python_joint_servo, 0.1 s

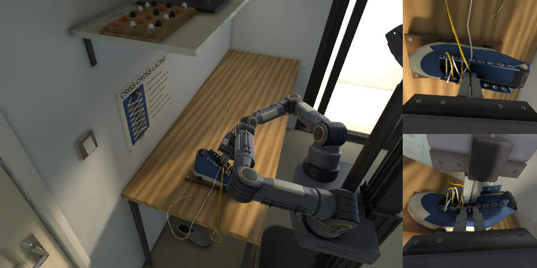R joints 63 82 76 109 -63 30 -81, 504 -80 126, 35 84 -41, 83 -7 56, 13. L joints 5 71 63 95 -95 79 171, 504 -46 133, 36 -3 -93, 93 -7 36, 3. Torso joints 535. Base. Camera 363 818 1047, 21 -73 -65, -96 -28 0
right.servo_j([1.096, 1.437, 1.325, 1.911, -1.095, 0.528, -1.411])
right.gripper.move(0.013)
left.servo_j([0.094, 1.231, 1.104, 1.667, -1.659, 1.370, 2.984])
left.gripper.move(0.003)
torso.move(0.535)
base.move(0.000, 0.000, 0.000)

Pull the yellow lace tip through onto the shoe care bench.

right.gripper.move(0.009)
